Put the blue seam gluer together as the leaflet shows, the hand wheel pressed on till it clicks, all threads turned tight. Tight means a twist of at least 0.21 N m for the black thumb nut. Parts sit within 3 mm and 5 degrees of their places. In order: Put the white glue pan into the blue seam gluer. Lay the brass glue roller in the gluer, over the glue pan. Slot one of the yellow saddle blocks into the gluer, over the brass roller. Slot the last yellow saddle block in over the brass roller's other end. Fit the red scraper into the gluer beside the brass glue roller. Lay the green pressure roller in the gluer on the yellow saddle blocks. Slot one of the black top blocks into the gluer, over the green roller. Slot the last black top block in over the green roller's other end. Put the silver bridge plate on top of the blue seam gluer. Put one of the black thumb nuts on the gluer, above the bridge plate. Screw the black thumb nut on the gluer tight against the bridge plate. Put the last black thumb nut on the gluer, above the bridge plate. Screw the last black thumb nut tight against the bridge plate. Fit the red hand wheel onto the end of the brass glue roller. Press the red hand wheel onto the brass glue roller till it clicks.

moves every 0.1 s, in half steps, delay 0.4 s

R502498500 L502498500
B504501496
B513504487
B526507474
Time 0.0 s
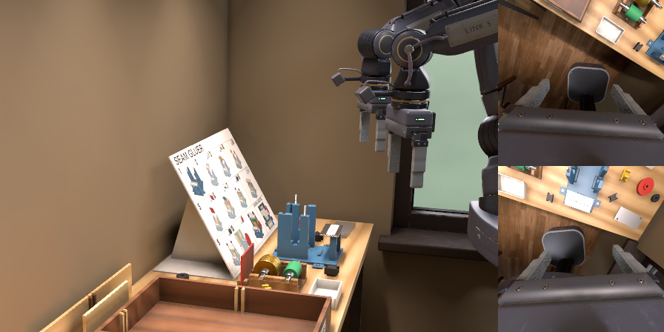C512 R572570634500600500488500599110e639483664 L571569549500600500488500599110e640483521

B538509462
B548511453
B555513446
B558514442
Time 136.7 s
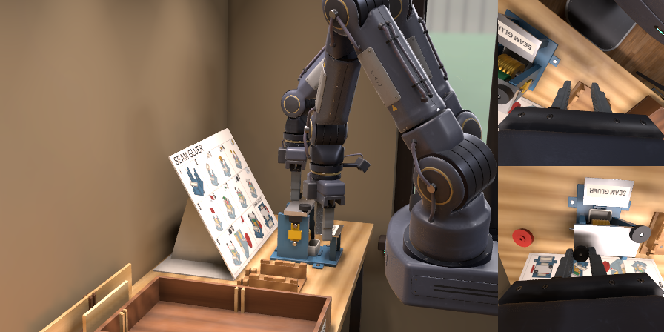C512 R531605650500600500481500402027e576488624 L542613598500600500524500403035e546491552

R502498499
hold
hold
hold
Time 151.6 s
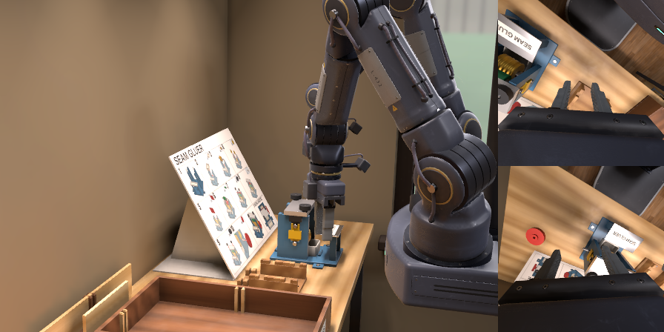C512 R548603660500600499533499405072e585484627 L542613598500600500524500403035e546491552

R493528542502436499500
R487528544500438500500
R478528548501436502500
R470528548501436502500
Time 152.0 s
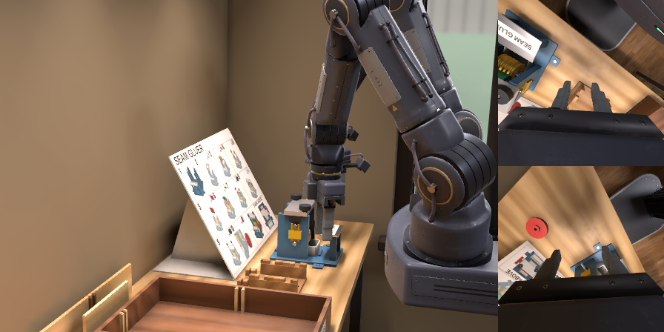C512 R551610668500600500574500432072e584485641 L542613598500600500524500403035e546491552

R466528549500436500500
R465528547500438500500
R465530547500440500500
R467534543500444500500
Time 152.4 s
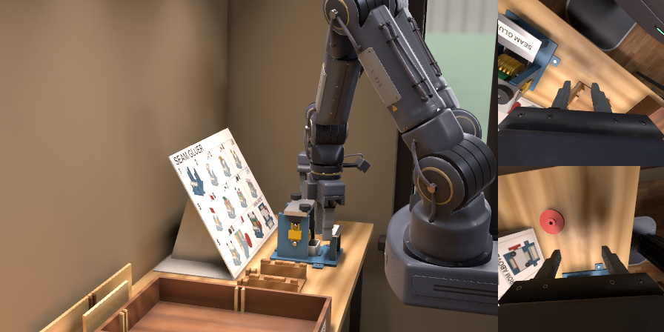C512 R547617679500600500597500475072e579489652 L542613598500600500524500403035e546491552

R476534532501458502500
R489530515501478502500
R498520504501492502500
R500508500
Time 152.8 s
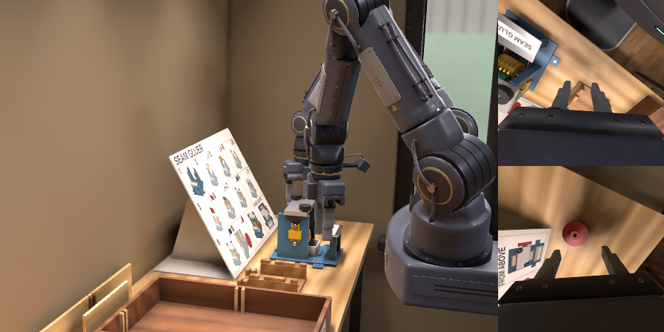C512 R539624690501600500598499522072e573498663 L542613598500600500524500403035e546491552

R500500497500500500500
hold
hold
R503512498500502500500
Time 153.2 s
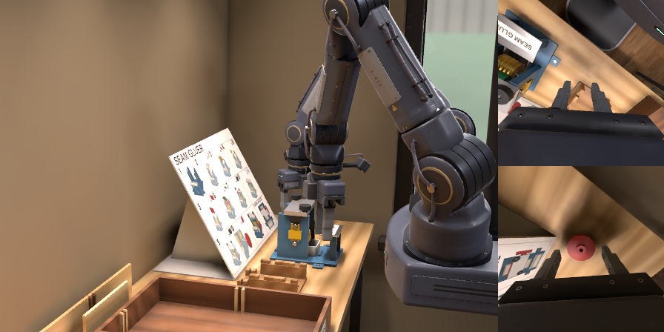C512 R537630693500600500593500537072e569504669 L542613598500600500524500403035e546491552

R503524498
R503528498500502500500
R502524499
R502514499
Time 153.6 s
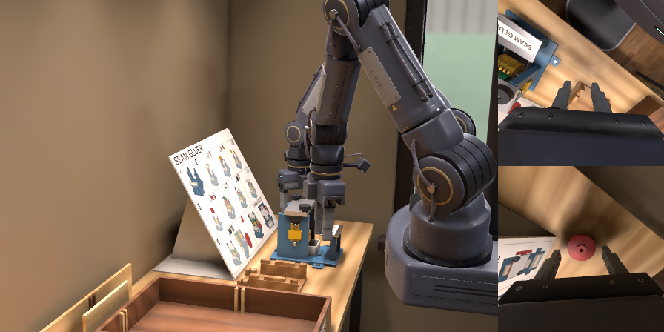C512 R536630693500600500593500537072e569504669 L542613598500600500524500403035e546491552

hold
hold
R500498497500500500460
R500500497500500500460
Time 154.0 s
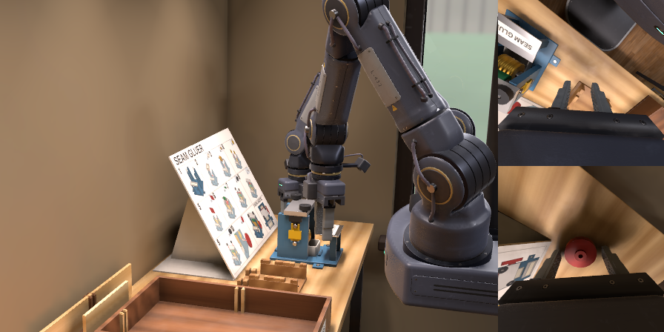C512 R537636693500600500593500536072e566508671 L542613598500600500524500403035e546491552

R502500499500500500460
R502498499500500500460
R502498499500500500460
R502498499501500502490
R502498499501500502490
R502498499500500500490
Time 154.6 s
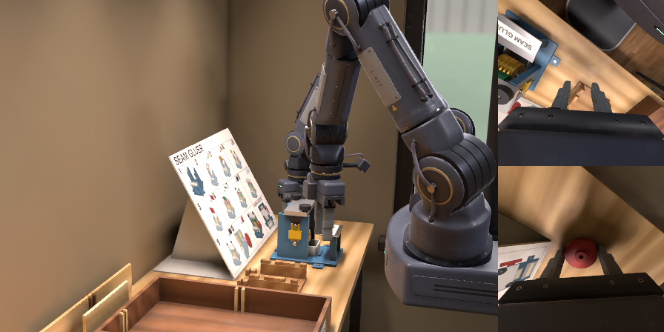C512 R537637693500600500593500536054e566508671 L542613598500600500524500403035e546491552

hold
hold
hold
hold
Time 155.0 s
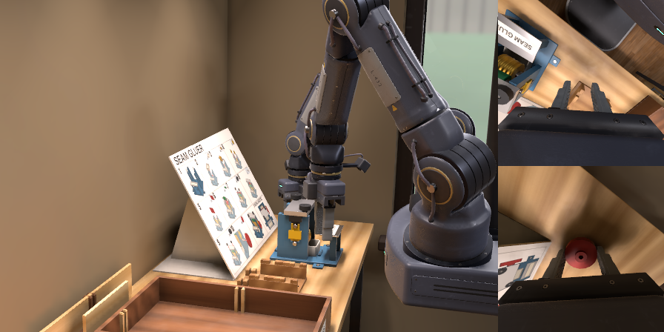C512 R537637693500600500593500536053e566508671 L542613598500600500524500403035e546491552

hold
R500480497 L502494503503506505536
R502460496 L503488510506512513500e526486506
R502432486498506497500 L502478520512522524500e545476508
R503412473493514493500 L502470530516532530500e558472505
R502406454487526489500 L504464537520538535500
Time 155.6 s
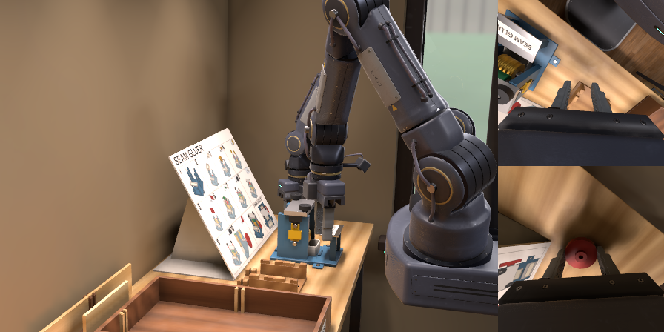C512 R537636693500600500593500536053e566508671 L542613598499600500524500403035e546491552

R502412434483536483500 L505462541521540539500
R503426422479542478500 L505460538517538542500
R504438416477546477500 L504462537515536541500
R503446414478546476500 L505462535512532541500
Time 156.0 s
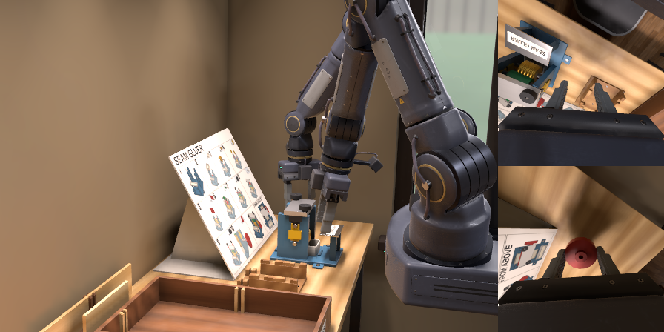C512 R537621689503600496596498529053e572500666 L542608604482598512503513401054e555487553

R502444413480548472500 L507462534508530543500
R502442413481546469500 L507460534507530544500
R502438406482548464500 L506456540508530549500
R504438406482546461500 L507454541508530553500
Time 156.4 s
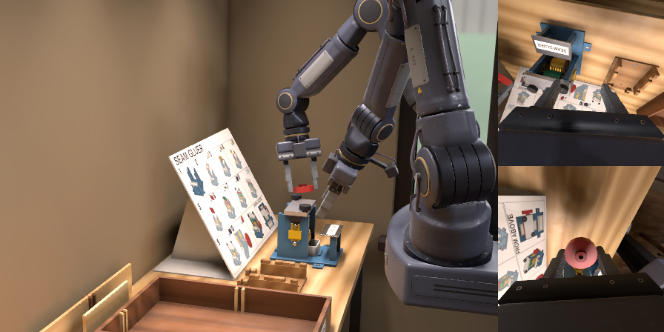C512 R538605672514596478599485497053e577493659 L543600612460586532470520407071e576482557

R505444413485542464500 L509454540507528554500
R503452429486536470500 L511452539505524555500
R501468453491524480500 L512456534501520553500
R500480473495514489500 L511462529501516546500
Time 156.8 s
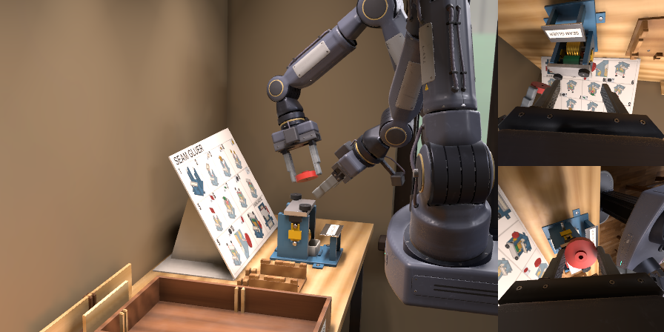C512 R538592652526587458585459467053e577491653 L544591621442567547445510417071e586481560

R501492487 L507474520500512532500
L503486510501506519500
R502500499500500500500 L501494502
L502496499e508502501
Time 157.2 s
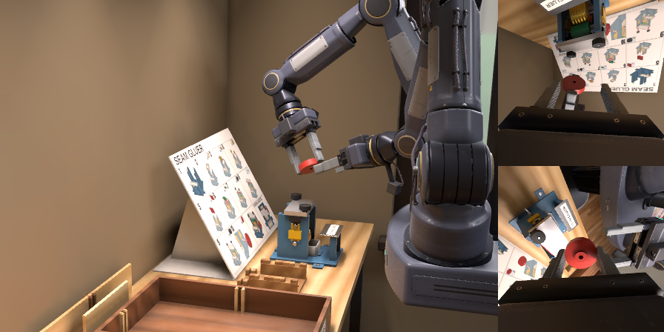C512 R538584639531577444566440454053e577490650 L546582629430539560431486429071e594484568

hold
hold
L492504506500502500500
L482508516
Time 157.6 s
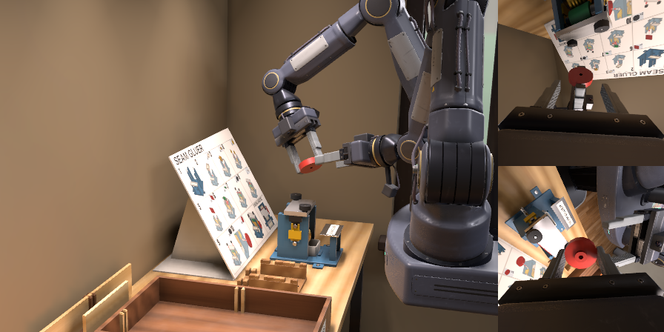C512 R538583639531576443565440454053e578490650 L546579631428530563431478431071e598487572

L476510522499500498500
L476510522499500498500
L475510520
L475510520
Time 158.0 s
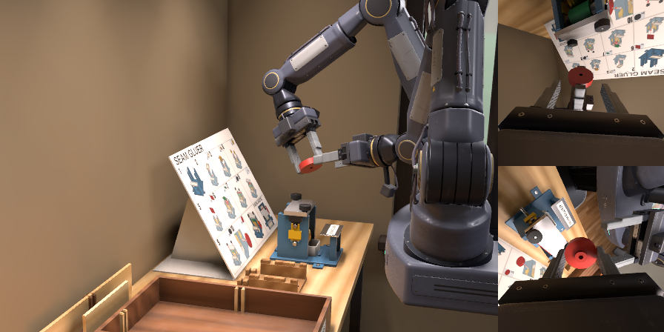C512 R538583639531576443565440454053e577490650 L545579633429530563430478432071e598487573

L478508518
L483506514
L492502506
L498500501
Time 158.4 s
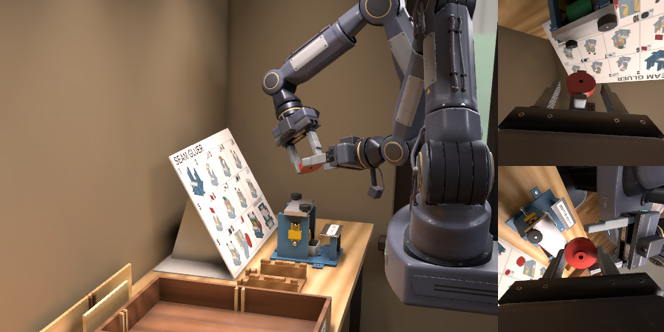C512 R538583639531576443565440454053e577490650 L539582638429531563430478432071e593489578

hold
L502498496500500500460
L502498496500500500460
L502498499500500500460
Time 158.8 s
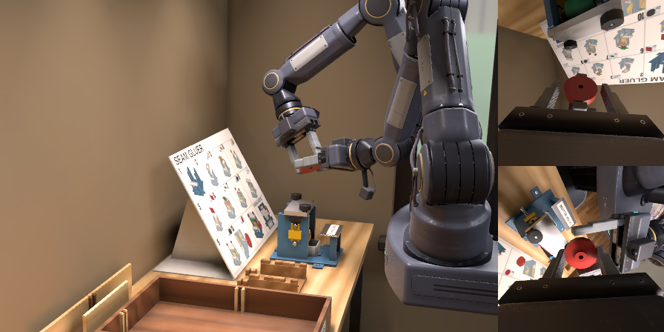C512 R538583639531576443565440454053e578490650 L536583641429531563430478432071e591491581

hold
L500498497501500502460
L502498496501500502460
L502498496500500500490
L500498497500500500490
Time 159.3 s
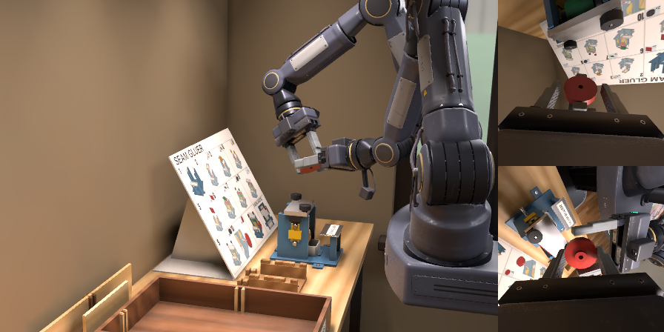C512 R538583639531576443565440454053e578490650 L536583641429532563430478432067e591491581

L500500497500500500490
hold
hold
hold
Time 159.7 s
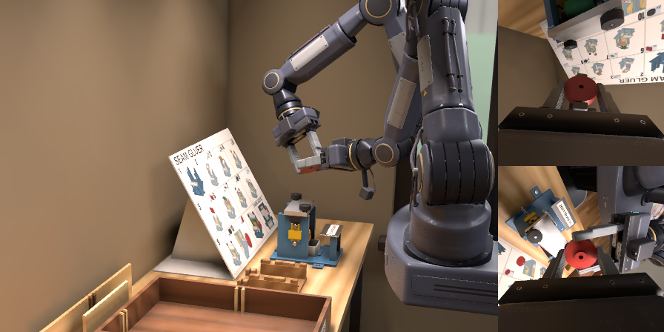C512 R538583639531576443565440454053e578490650 L536583641429531563430478432053e591491581

hold
R500498497500500500513
hold
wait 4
R500492503
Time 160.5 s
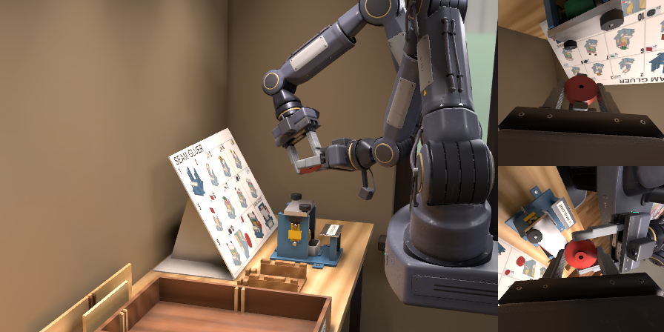C512 R538583639531576443565440454057e577490650 L536584641429532563430478432053e590491581

R494480512
R495462531503500500500
R504444551508500504500
R524438561515500507500 L503498500502498496500
R550446567523500511500 L502500503504492488500
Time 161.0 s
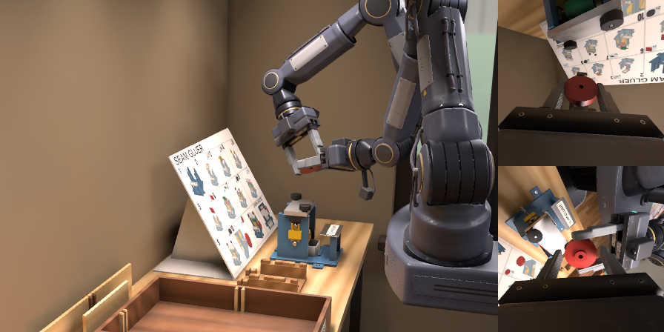C512 R538583639531576443565439454066e578490650 L536584641429532563430478432053e590491581

R569458566526500513500 L499506506504482475500
R578464565528500515500 L500510510509470461500
R581466565529498516500 L500512514512464452500e500492486
R581468563529498516500 L502514516511462450500e495494489
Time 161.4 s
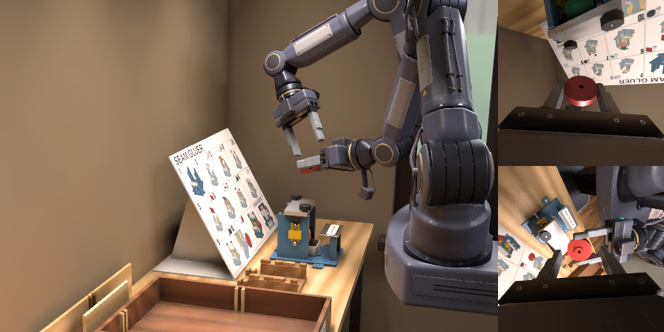C512 R539572650528581448566444450066e585486652 L536584641429532563430479432053e590491581

R582466564530500515500 L502514516511460450500
R582466564529500514500 L504514517511456450500
R578466562529500514500 L503512515509454454500
R576468559529500514500 L502512513508452455500
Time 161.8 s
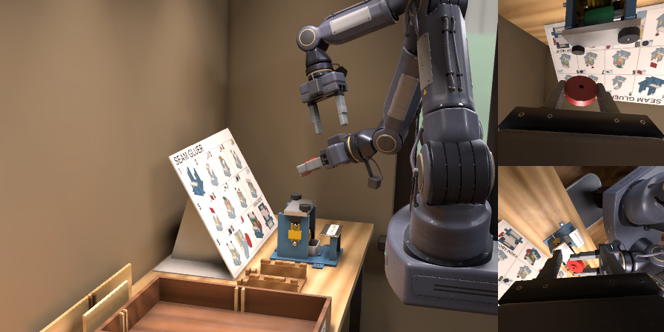C512 R555564665518592466572464441066e612481656 L535586644428548551443501418053e590489578

R564472548524500510500 L504514512505448459500
R546478534517500507500 L505514514505444462500
R524488517510498503500 L505512514503444466500
R509496506 L504510512500444468500
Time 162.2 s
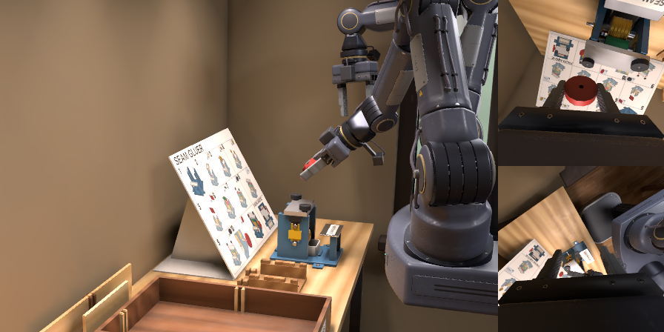C512 R573557680506599487575487435066e643488663 L536589648436570533478524405053e583490578

R502498499 L504510512498440472500
L505510514497438475500
R502498496 L506508515495438479500
L506508515490438483500
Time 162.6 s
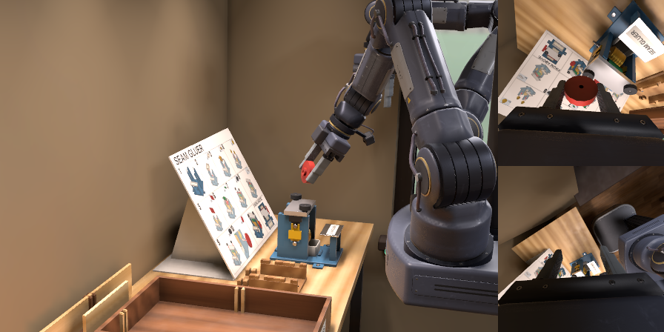C512 R583552688500600500575500434066e658495664 L537592652449585512524527407053e573495583

L508520514488438484500
L506540513488442486500
L504562512490454493500
L503586508494468495500
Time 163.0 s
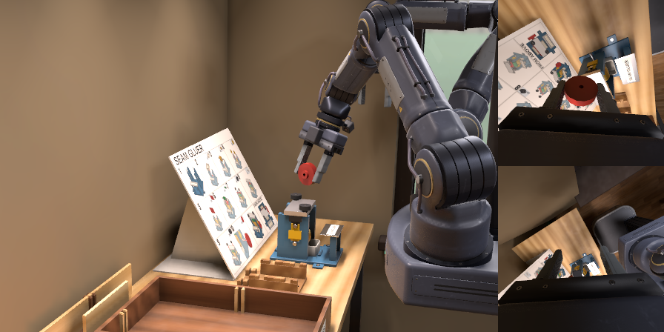C512 R583552688500600500576500435066e658495664 L537594656467594489568516428053e567504592

L502600503498482497500
L501600502499490498500
L502582499
L500560497
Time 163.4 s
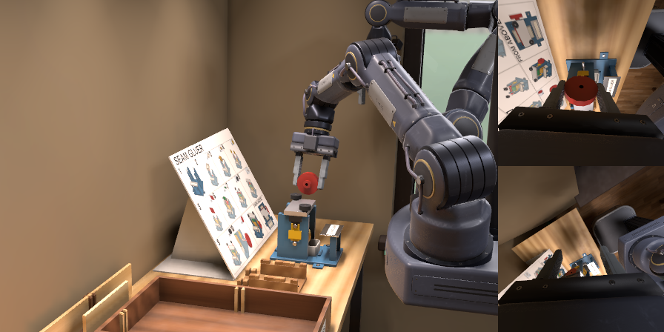C512 R583552688500600500576500435066e658495664 L539603659486594470593502463053e564522604

L502532499
L502510499
hold
hold
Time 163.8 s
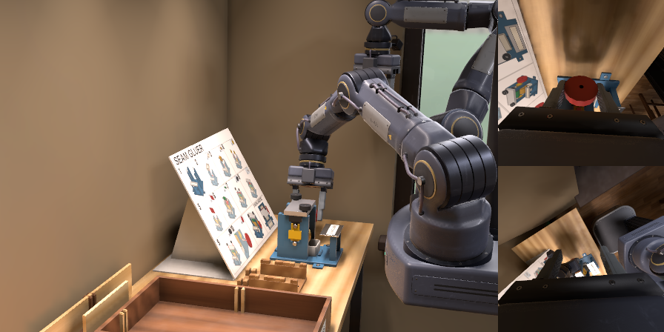C512 R583552688500600500576500435066e658495664 L539624660491594467596500472053e561536610

hold
hold
L500500493
L499500488
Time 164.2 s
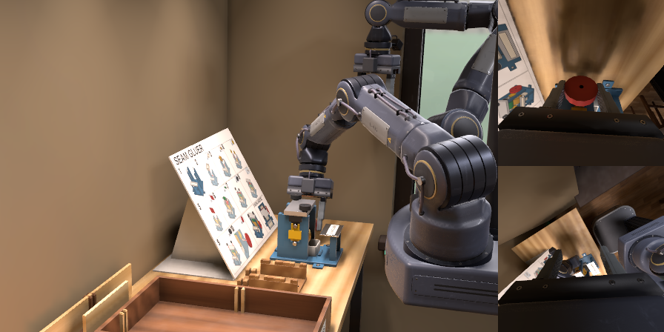C512 R583552688500600500576500435066e658495664 L539629660490594467596500472053e561539611

L499498488
L497498490
L497498490
L499498488
L499498488
L498498487
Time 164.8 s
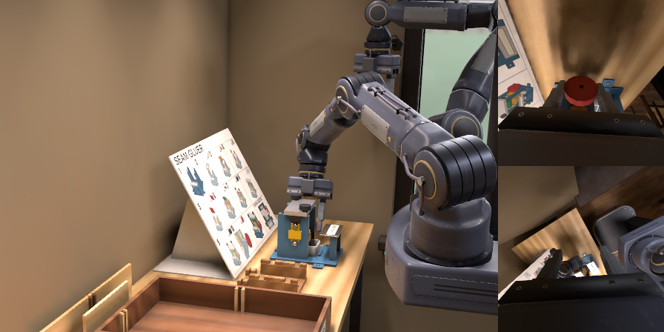C512 R583552688500600500576500435066e658495664 L539629658490594467596500472053e561537610

L497498485
L497498485
L499500488
hold
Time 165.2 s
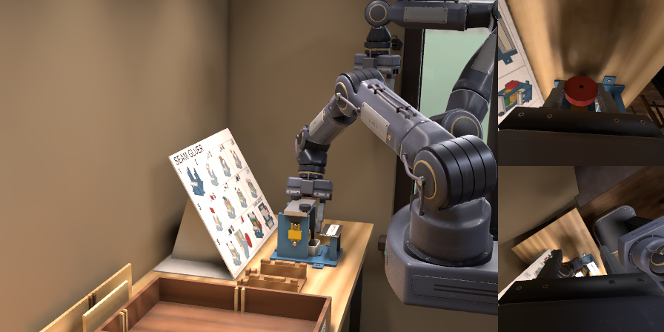C512 R583552688500600500576500435066e658495664 L538629657490594467596500472053e560535609

L499498496500498500500
hold
L501498494500500500510
L502500496500500500508
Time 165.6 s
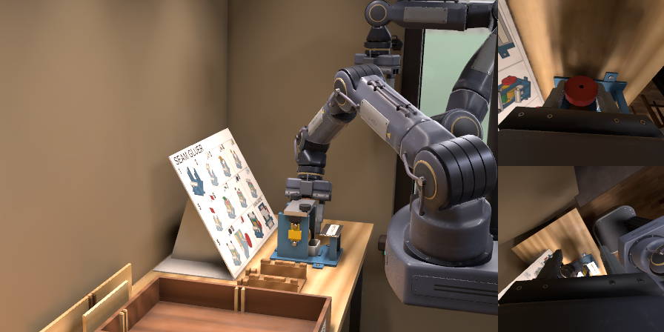C512 R583552688500600500576500435066e658495664 L537629654490594468596500472053e559533608

hold
hold
L502498499
L504494509
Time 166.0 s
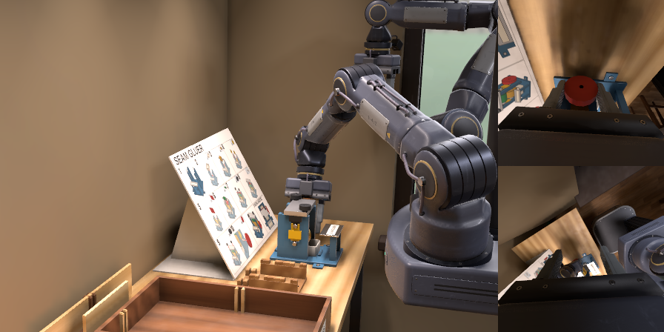C512 R583552688500600500576500435066e658495664 L537629654491594468596500472053e559533608

L507492520
L509490523
L508490521
L506494513
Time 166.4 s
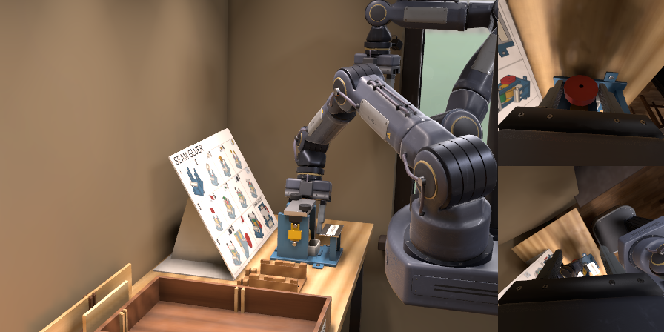C512 R583552688500600500576500435066e658495664 L537629654491594468596500473061e559533608

L504498502
hold
L502498499501500502470
hold
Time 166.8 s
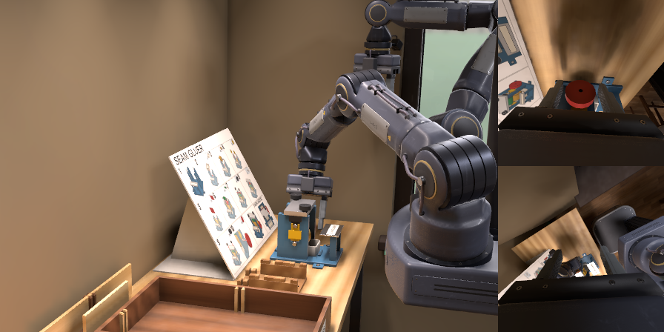C512 R583552688500600500576500435066e658495664 L539627659491594468596500473061e561537610

L500498497
hold
hold
hold
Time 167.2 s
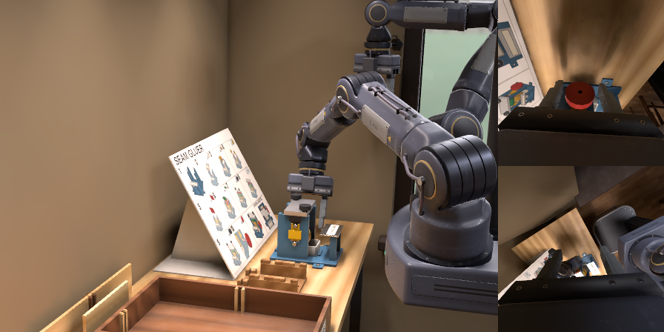C512 R583552688500600500576500435066e658495664 L539627660491594468596500473061e561537610

hold
hold
hold
L499500491
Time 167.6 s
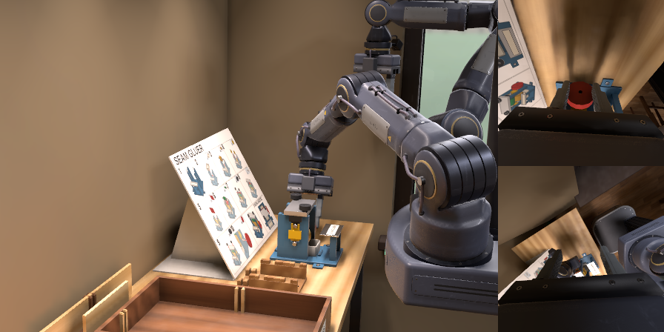C512 R583552688500600500576500435066e658495664 L539627660490594468596501473032e561537610

L497500485
L497500482
L495502476
L492504471497500500500
L490504468
L490504468
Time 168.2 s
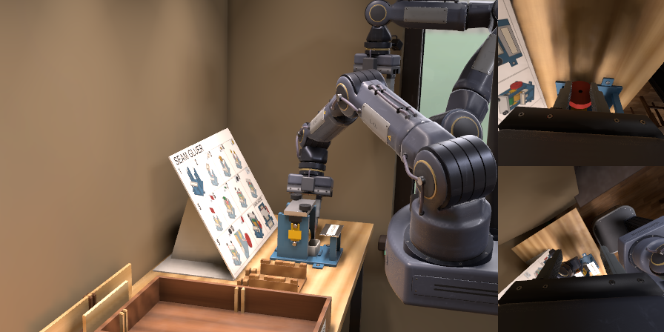C512 R583552688500600500576500435066e658495664 L539627659490594468596500472031e561536609

hold
L492502479
L495500489490500503531
L499500498
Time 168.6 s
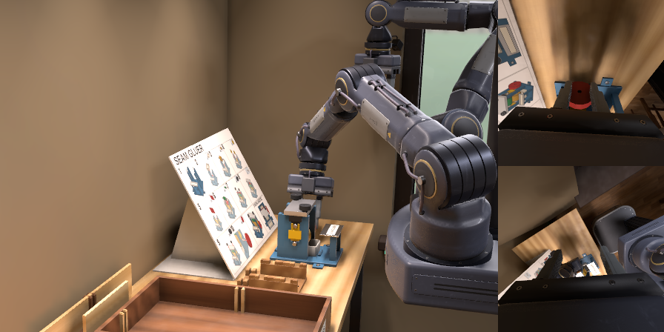C512 R584552688500600500576500434066e658495664 L539627659491595471596500472031e560533608

L502498503
L503498505
L501500502
L499502488
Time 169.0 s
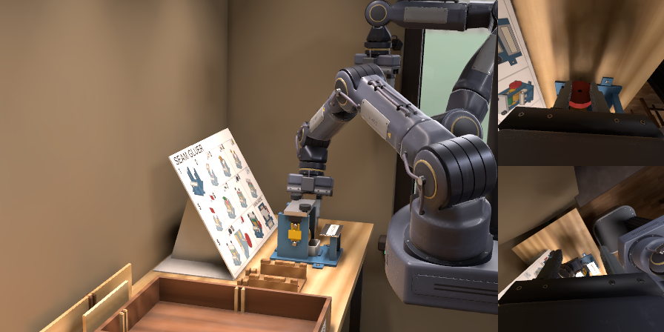C512 R583552688500600500576500435066e658495664 L539627659491595470596500472031e560534608

L495504476
L493504473
L491504474
L496502483
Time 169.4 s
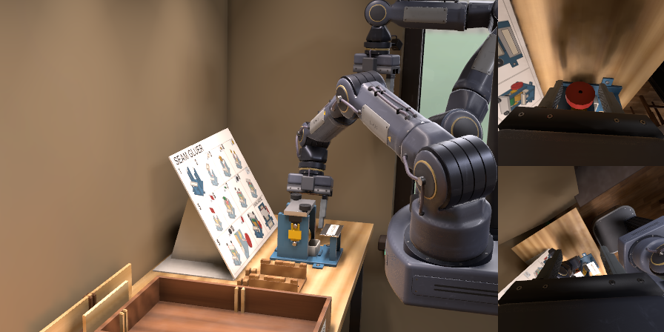C512 R583552688500600500576500435066e658495664 L539627659491594468596500472062e561537610

hold
hold
L502498499500500500460
L502500496500500500460
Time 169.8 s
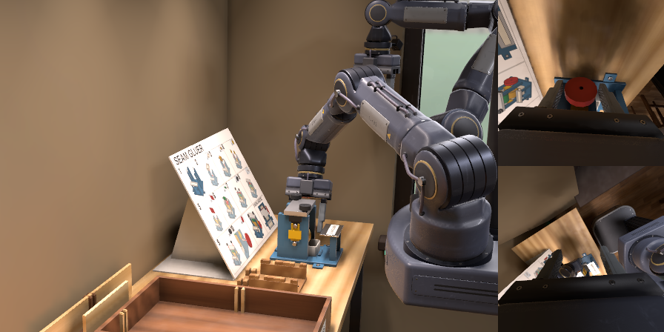C512 R583552688500600500576500435066e658495664 L537628655491594467596500472062e559533608

L502500496500500500460
hold
hold
L502498499501500502490
L502498499501500502490
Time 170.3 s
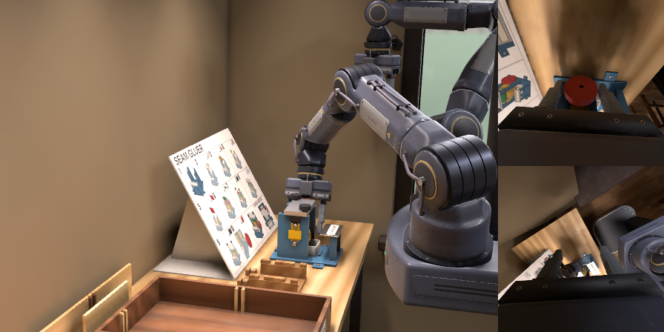C512 R583552688500600500576500435066e658495664 L537629654491594467596500472062e559533608

L500498500500500500490
L501498502
L502498503
L502498503
